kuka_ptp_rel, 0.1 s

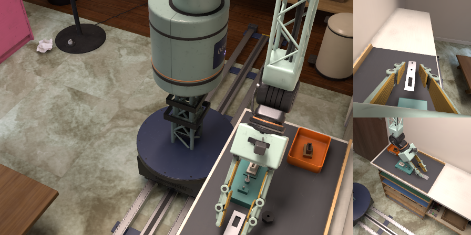R joints 46 51 128 44 -43 -1, 437 -659 65, 0 -70 -72, -100 0 0, 52. Torso joints 160. Base. Camera 546 -1182 976, -31 62 -72, 90 44 -1

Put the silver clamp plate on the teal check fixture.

PTP_REL {A1 -0.01, A2 0.64, A3 -0.10, A4 -0.37, A5 -0.39, A6 0.53}
